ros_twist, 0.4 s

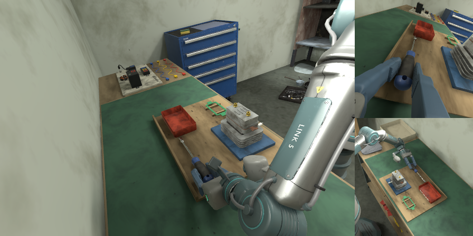R 686 -56 876, -9 -87 -49, -100 10 0, 31. Base. Camera 862 238 1317, -29 -77 -57, -87 46 -16

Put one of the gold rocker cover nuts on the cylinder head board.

twist: {linear: {x: 0.000, y: 0.000, z: 0.000}, angular: {x: 0.00, y: 0.01, z: 0.00}}
gripper: {position: 0.041}
cmd_vel: {linear: {x: 0.000, y: 0.000}, angular: {z: 0.000}}
